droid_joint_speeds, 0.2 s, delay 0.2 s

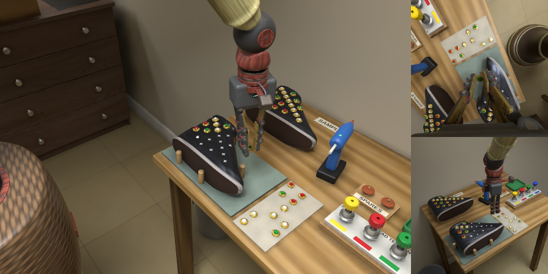R joints 5 30 17 95 -4 36 -78, 631 -65 153, 3 -4 -100, -97 24 -4, 19. Torso joints 265. Camera 226 -577 694, 38 68 -63, 88 -48 0

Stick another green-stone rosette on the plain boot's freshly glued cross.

[-0.50, -0.16, 0.12, 0.21, -0.17, -0.16, 0.69, 0.89, 0.000]
